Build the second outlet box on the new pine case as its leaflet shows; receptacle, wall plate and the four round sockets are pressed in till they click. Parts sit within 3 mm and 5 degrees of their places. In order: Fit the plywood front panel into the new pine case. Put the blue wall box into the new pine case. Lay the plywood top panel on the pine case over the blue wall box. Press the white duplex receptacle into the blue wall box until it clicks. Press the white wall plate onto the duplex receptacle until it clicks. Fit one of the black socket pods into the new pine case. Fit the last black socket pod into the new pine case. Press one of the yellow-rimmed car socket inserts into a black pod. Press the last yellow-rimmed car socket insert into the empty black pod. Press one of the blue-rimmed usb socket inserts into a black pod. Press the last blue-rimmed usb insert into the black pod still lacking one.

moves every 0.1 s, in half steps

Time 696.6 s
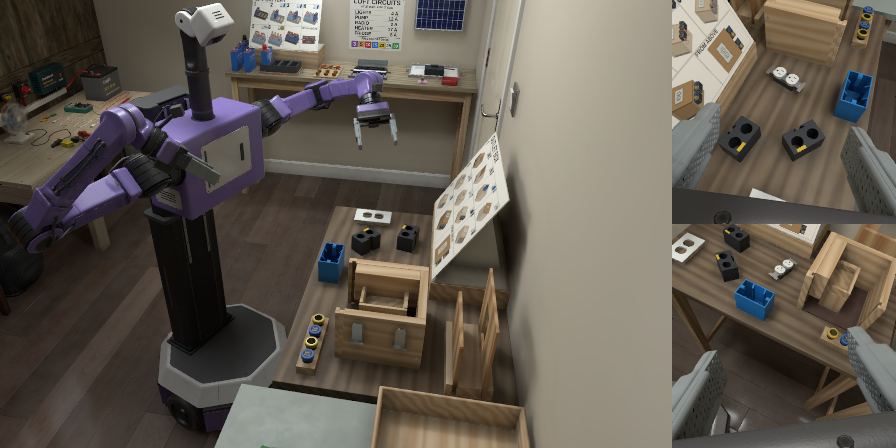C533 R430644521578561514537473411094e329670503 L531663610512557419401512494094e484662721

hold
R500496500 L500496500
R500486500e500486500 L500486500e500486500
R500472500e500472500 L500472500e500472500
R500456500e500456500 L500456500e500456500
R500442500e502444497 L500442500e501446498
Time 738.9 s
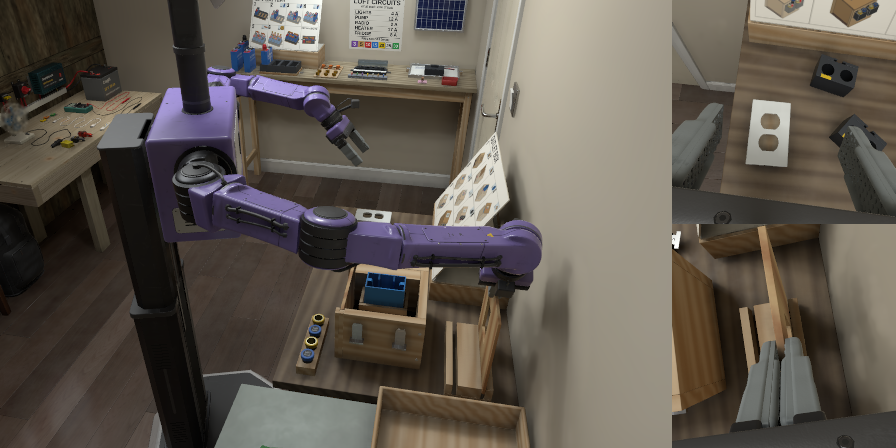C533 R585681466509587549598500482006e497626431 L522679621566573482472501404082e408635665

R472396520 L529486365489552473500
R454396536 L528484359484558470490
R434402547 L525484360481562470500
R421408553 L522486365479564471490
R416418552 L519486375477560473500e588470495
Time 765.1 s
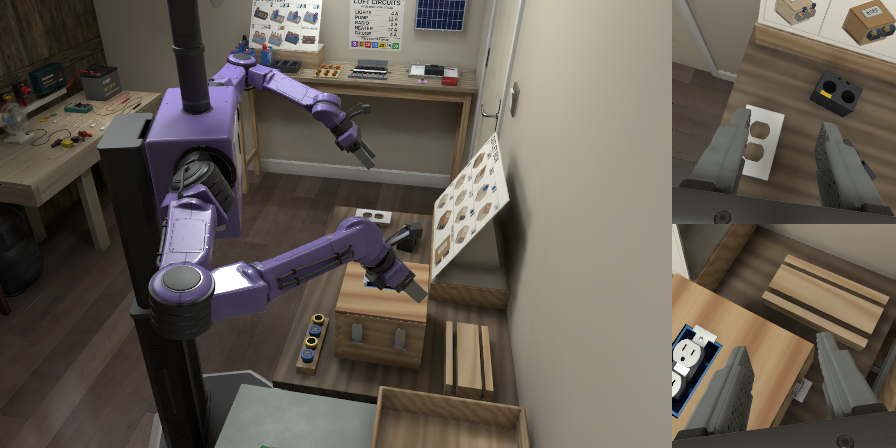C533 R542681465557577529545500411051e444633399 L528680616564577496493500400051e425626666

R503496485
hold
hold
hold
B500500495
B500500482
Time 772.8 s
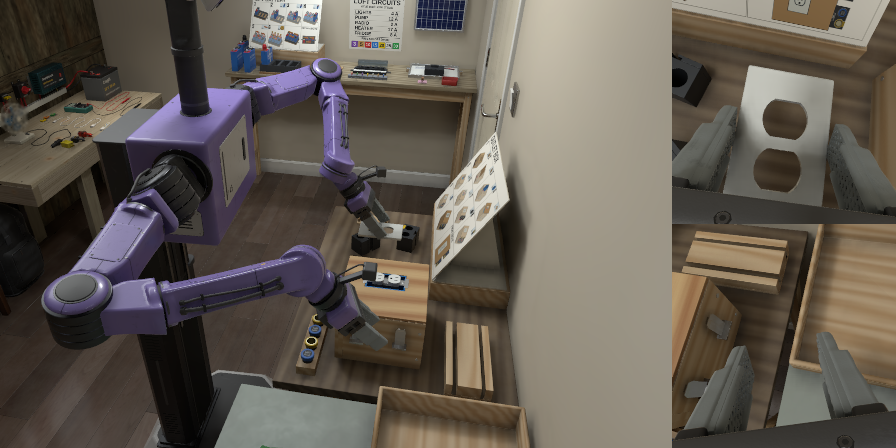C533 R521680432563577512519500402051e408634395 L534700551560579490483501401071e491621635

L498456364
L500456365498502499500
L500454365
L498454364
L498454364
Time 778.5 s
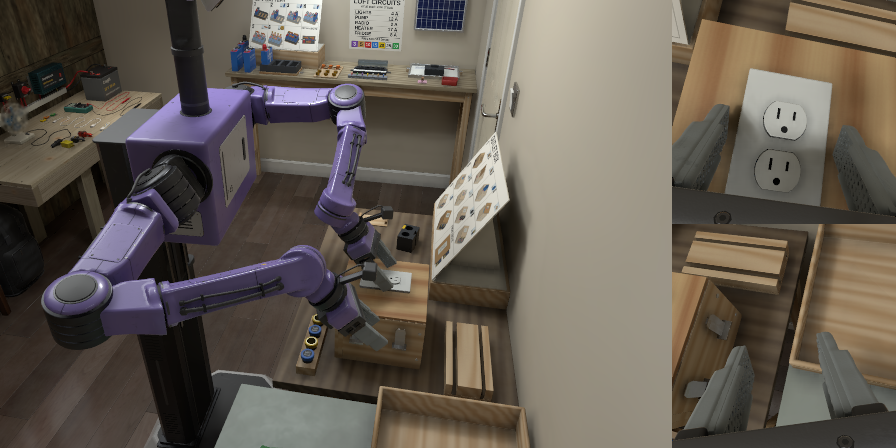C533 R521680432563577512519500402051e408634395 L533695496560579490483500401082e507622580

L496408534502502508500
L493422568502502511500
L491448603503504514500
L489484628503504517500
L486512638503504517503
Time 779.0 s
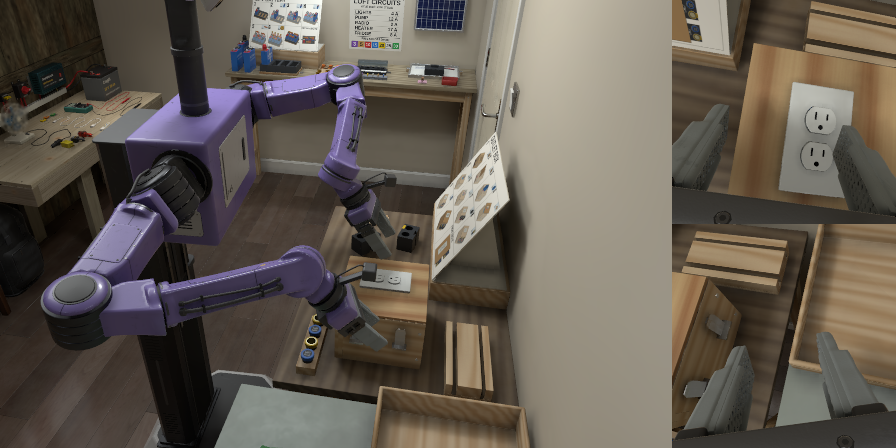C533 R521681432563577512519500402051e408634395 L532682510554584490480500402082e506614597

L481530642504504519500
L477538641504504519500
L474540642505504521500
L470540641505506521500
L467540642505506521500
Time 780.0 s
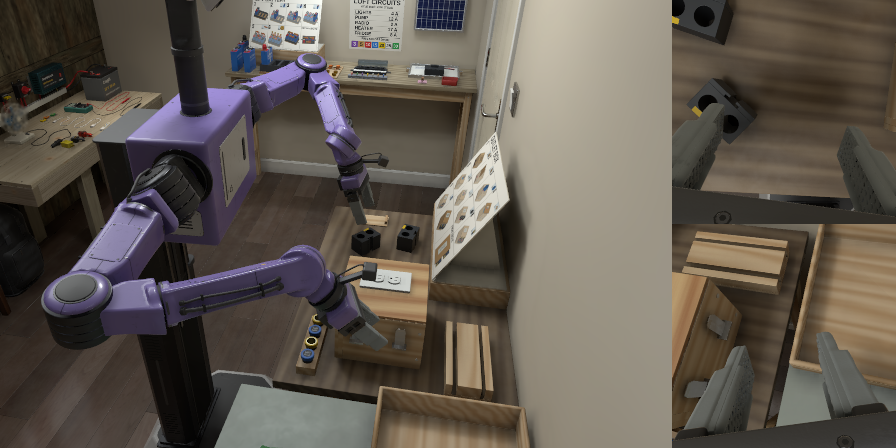C533 R521680432563577512519500402051e408634395 L521696567529595492473500404089e478621647

L449536637507506522500
L447536638505504521504
L444536636505504521500
L442536635505504521503
L441534634507506519500
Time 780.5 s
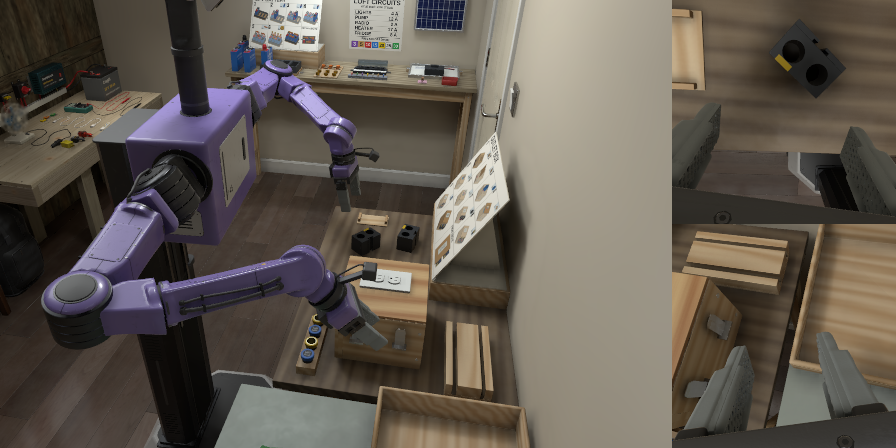C533 R521680432563577512519500402051e408634395 L511703594516599495470500405094e450630660

L440534635507506519500e369534508
L438534634508504517500e377524499
Re501492498 L436534633508504517500
L439530625507504514500
L444526614505504513500
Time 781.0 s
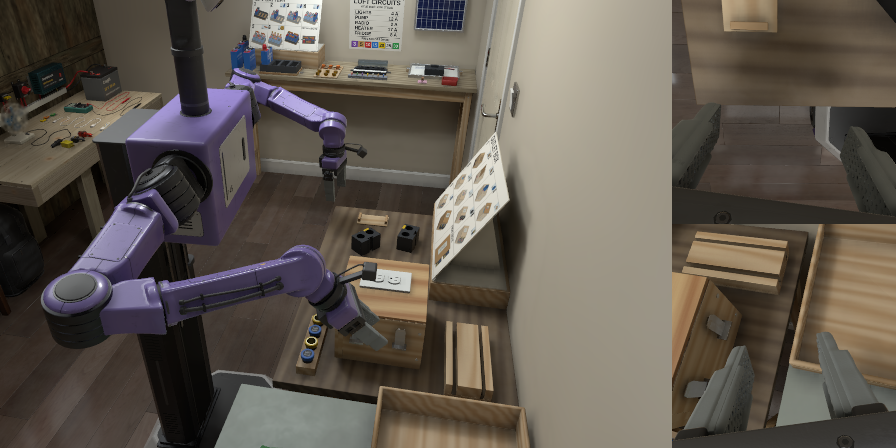C533 R521680432563577512519500402051e408634395 L499709621504600498466499406094e425636660

L456522593
L465518573504500508500
L479512546
L489506524503500502500
hold
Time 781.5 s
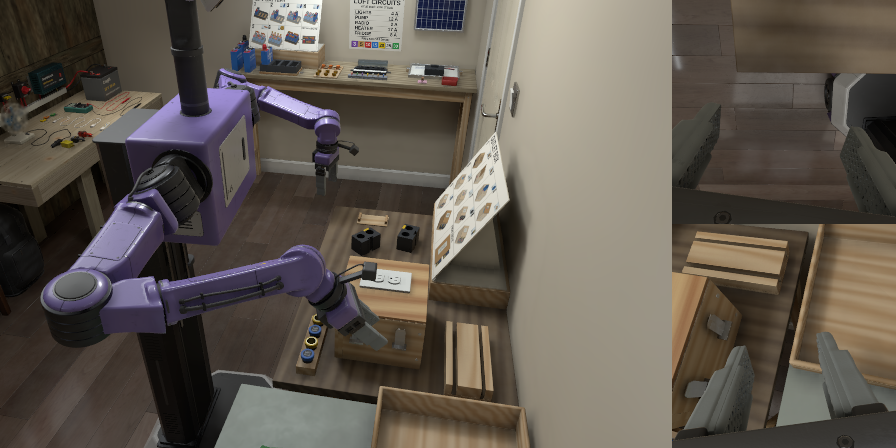C533 R521680432563577512519500402051e408633395 L493712634500600500465500406094e416635659

hold
hold
B500500499
B499500492
B497500479
R498500499 B494500464
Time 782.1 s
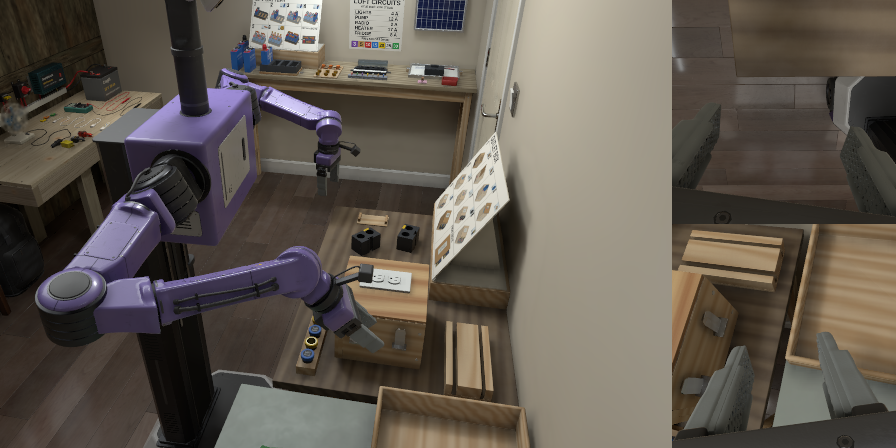C533 R518680429563577510516500401051e404633395 L495713633500600500463500407094e418635658

L499498497 B492500451
R495500497 L499498497 B490501440
B488501432
R497500498 L501500498 B488501428
B488501427
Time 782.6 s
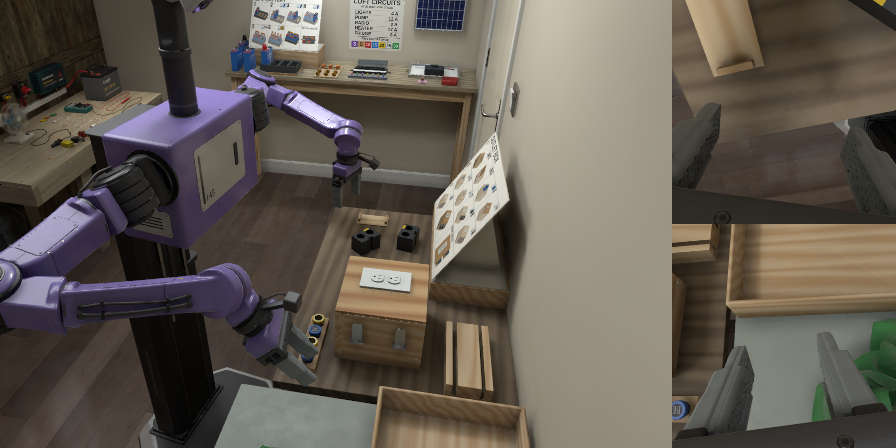C533 R487681409564577496494500400051e368633402 L511712612500600500443500418094e442635655

B488501428
B489501433
B490501441
B492500452
R503500502 B494500466
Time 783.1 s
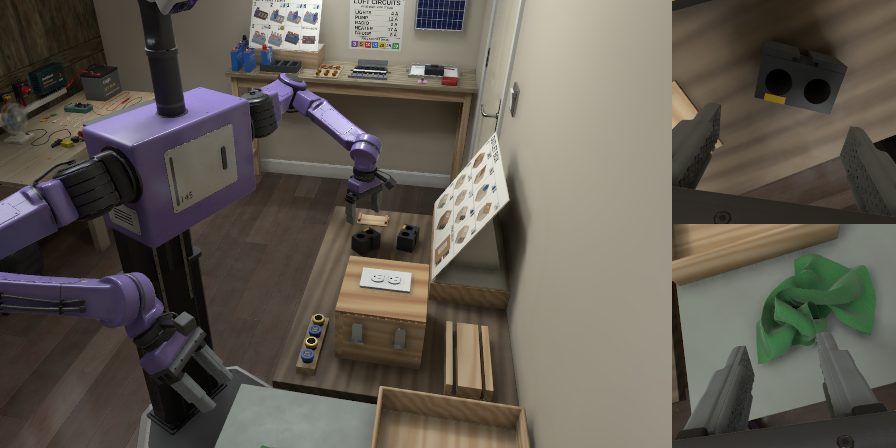C533 R450681395562576481470500404051e334634416 L522712587500600501425500433094e465635645

L501500503 B497500480
hold
R504500501 L501500503
hold
hold
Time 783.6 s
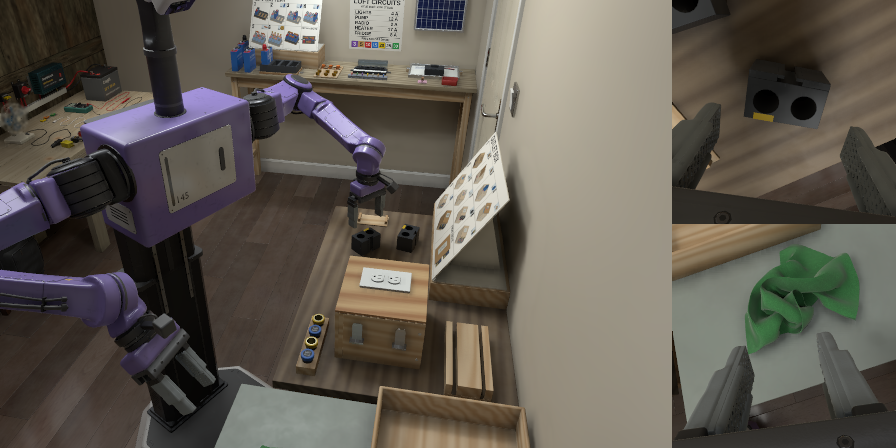C533 R446681394561577479467500406051e329633419 L523712584500600500423500436094e468635643

L499500502
hold
hold
hold
L500520500
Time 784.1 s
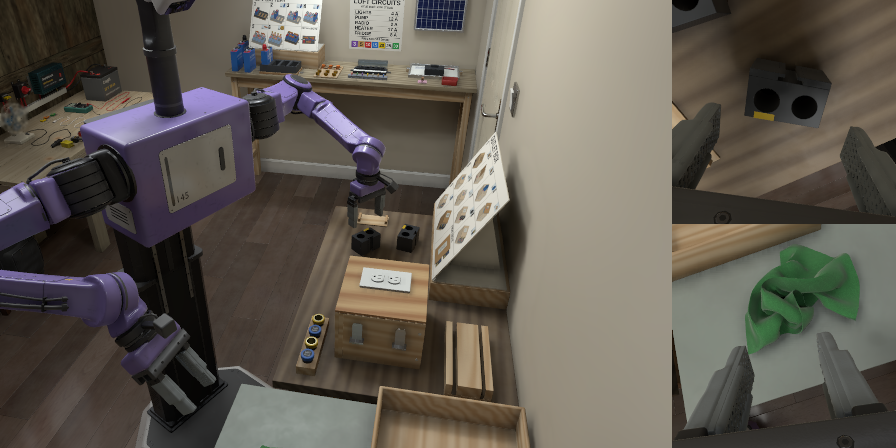C533 R446680394561577479467500406051e329633419 L523713584500600500423500436094e468635643

L498540499
L499554497
L501556498
L500552500
L500548500
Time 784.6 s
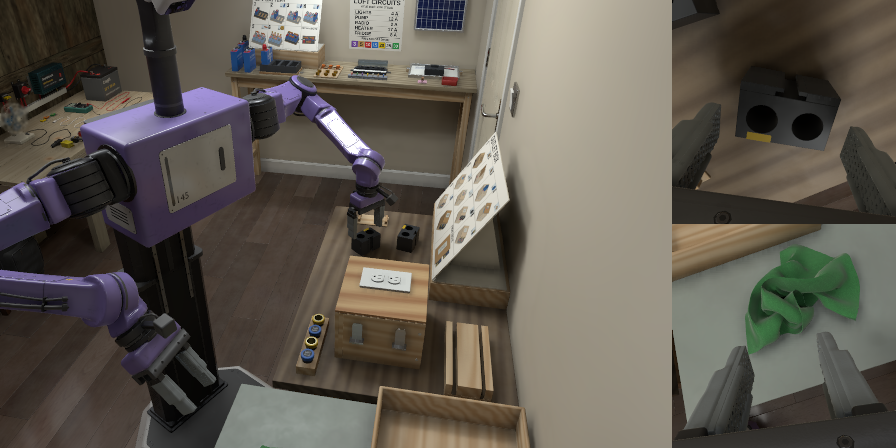C533 R446680394561577479467500406051e329633419 L523723584500600501423500436094e471636642

L500544500
L500538500
L499526502
L500514500
hold
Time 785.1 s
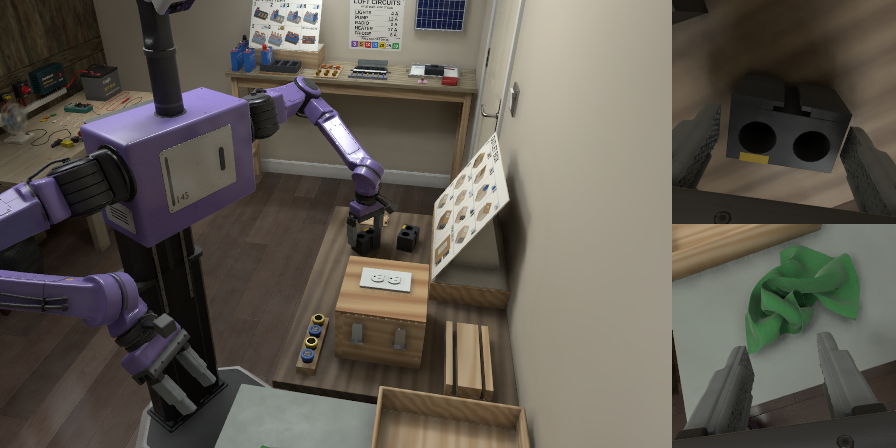C533 R446680394561577479467500406051e329633419 L523729584500600501423500436094e474637641

hold
hold
L500500500500500500460
L500500500500500500460
L500500500500500500460
L500500500500500500490
L500500500500500500490
L500500500500500500490
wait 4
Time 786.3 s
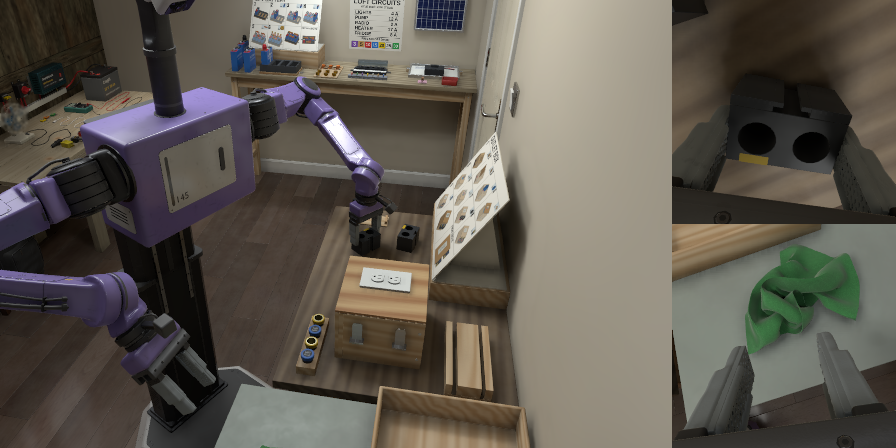C533 R446680394561577479467500406051e329633419 L523729584500600500423500436076e474637641

L500478500
L500454500500496500500
L500422500500486500500
L498400499500476500500
L498382499500466500500
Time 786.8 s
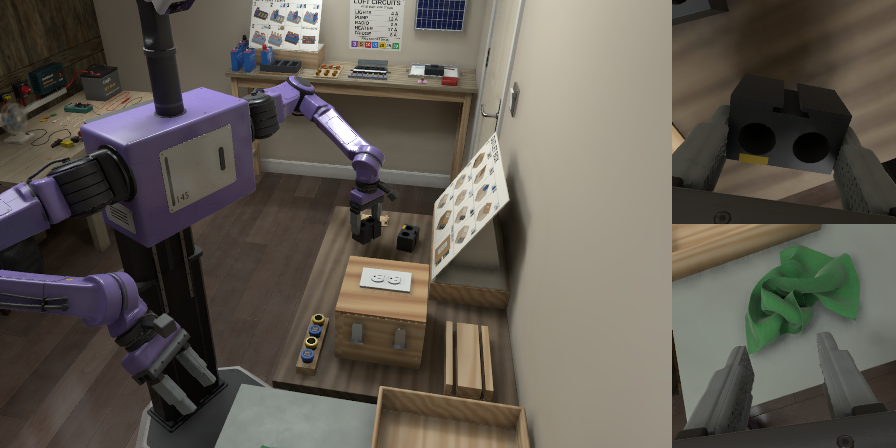C533 R446680394561577479467500406051e329633419 L523716584500600500429500430075e470636643

L498370499500460500500
L498364496499456502500
L498362489501452503500
L497368469501448503500
L497376447502446501500
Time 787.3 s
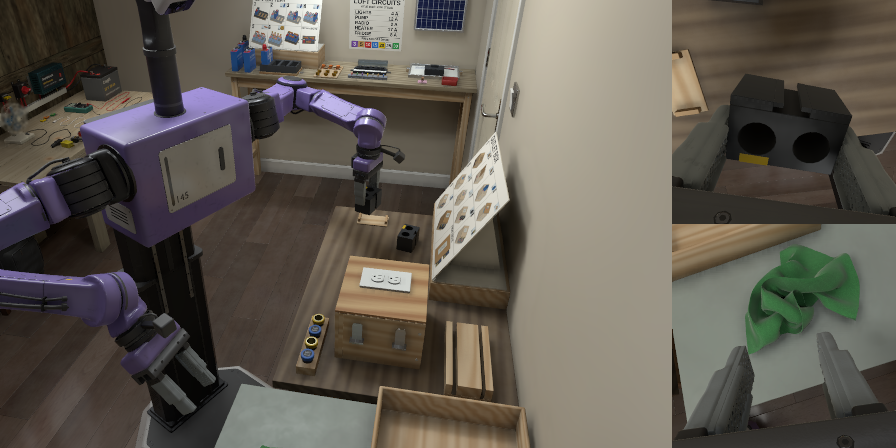C533 R446680394561577479467500406051e329633419 L523690581500600500455500411075e465636644

L494398419502444501500
L491420395500442500500
L489450377500440500500
L488474368500440500500
L488494364500438500500
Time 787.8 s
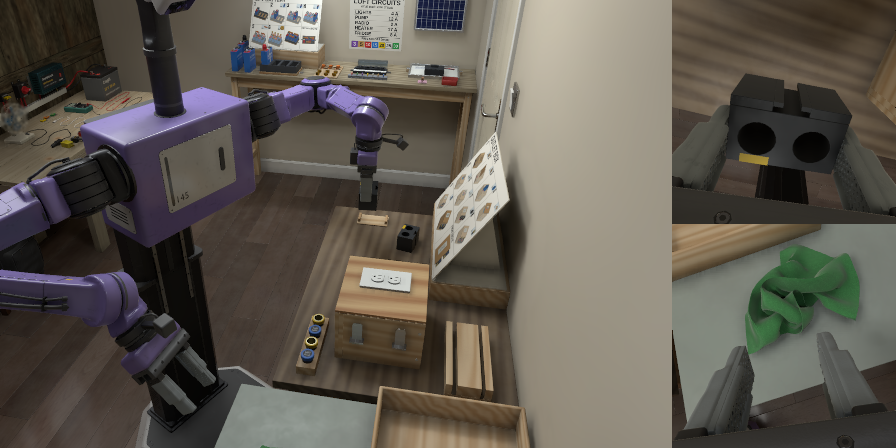C533 R446680394561577479467500406051e329633419 L521677559500600501494501400075e485633636

L488504361497438501500
L488510361497436501500
L487512358497436501500
L487512358498436499500e596452384
L487514358498438499500e585464374
